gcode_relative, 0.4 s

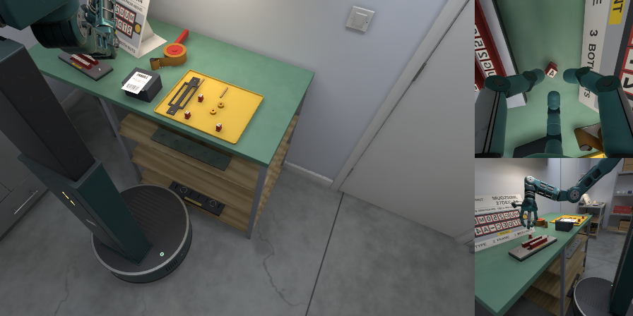R 487 349 989, 15 8 -98, 69 -72 5, 29, tips 0 -23 153, 20 12 152, -20 11 152. Base. Camera -354 -683 1836, 52 21 -82, 44 -90 5

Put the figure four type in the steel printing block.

G91 G1 X-1.5 Y-1.0 Z-9.5 A0.9 B2.5 C-4.0 S29.2
